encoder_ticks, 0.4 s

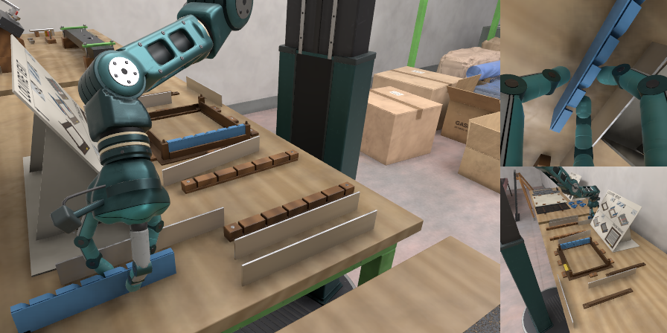R joints -13 38 42 37 -58 101, 611 173 33, 15 -4 -99, -26 -97 0, 33, tips 0 -25 152, 22 13 152, -21 12 153. Torso joints 812. Base. Camera 794 558 399, -66 -59 -47, -67 74 1
1895,2485,2524,2468,1389,3199,33,0,-25,152,22,13,152,-21,12,153,812,0,0,2048

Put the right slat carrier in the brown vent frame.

1895,2487,2521,2468,1390,3199,24,0,-20,152,18,11,152,-17,9,153,812,0,0,2048
